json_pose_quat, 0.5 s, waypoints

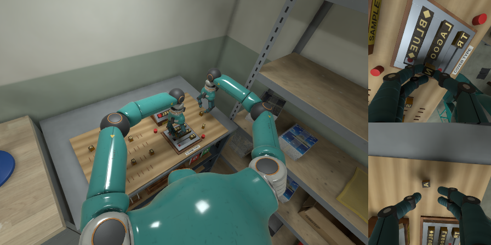R 581 -336 941, 0 0 -100, -92 -39 0, 32, tips 0 -25 146, 12 24 147, -12 24 147. L 453 -109 926, -15 -4 -99, -79 -60 15, 11, tips 0 14 145, 12 -18 147, -12 -9 144. Base. Camera -44 157 1657, 57 -34 -75, -38 -92 14
{"right": {"position": [0.581, -0.336, 0.941], "rotation": [0.001, 0.833, -0.553, 0.001], "gripper": 0.032, "thumb": [0.000, -0.025, 0.146], "index": [0.012, 0.024, 0.147], "middle": [-0.012, 0.024, 0.147]}, "left": {"position": [0.453, -0.109, 0.926], "rotation": [0.054, 0.892, -0.445, -0.058], "gripper": 0.011, "thumb": [0.000, 0.014, 0.145], "index": [0.012, -0.018, 0.147], "middle": [-0.012, -0.009, 0.144]}, "base": [0.000, 0.000, 0.000]}

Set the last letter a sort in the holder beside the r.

{"right": {"position": [0.591, -0.337, 0.919], "rotation": [0.001, 0.730, -0.683, 0.002], "index": [0.012, 0.023, 0.146], "middle": [-0.012, 0.025, 0.147]}, "left": {"position": [0.452, -0.109, 0.923], "rotation": [0.053, 0.893, -0.444, -0.056], "gripper": 0.000, "thumb": [0.000, 0.008, 0.143], "index": [0.012, -0.008, 0.144], "middle": [-0.012, -0.010, 0.144]}}
